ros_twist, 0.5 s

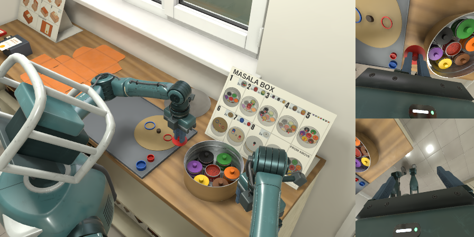R 442 -237 290, 0 0 -100, 0 -100 0, 110. L 463 216 130, 0 0 -100, 37 -93 0, 15. Base. Camera 86 -553 1035, 31 65 -69, 90 -43 0

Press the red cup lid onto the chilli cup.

right_twist: {linear: {x: 0.000, y: 0.000, z: 0.000}, angular: {x: 0.00, y: 0.00, z: 0.00}}
right_gripper: {position: 0.110}
left_twist: {linear: {x: 0.107, y: -0.190, z: 0.001}, angular: {x: 0.00, y: 0.00, z: 0.00}}
left_gripper: {position: 0.000}
cmd_vel: {linear: {x: 0.000, y: 0.000}, angular: {z: 0.000}}
